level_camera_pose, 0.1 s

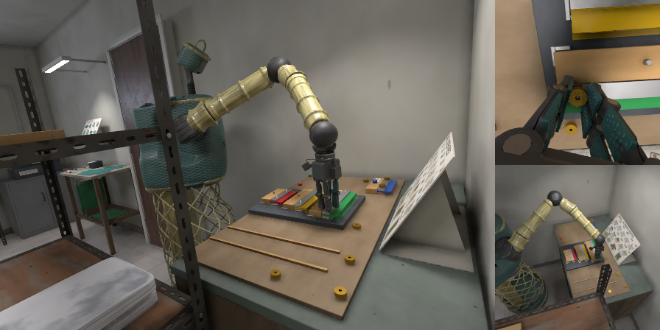R 237 323 824, 1 100 0, 84 -1 54, 23. Camera 404, -2 19 98, 99 12 0
R559581456501600500584499554023

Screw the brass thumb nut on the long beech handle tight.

R559581456501600500578499562000
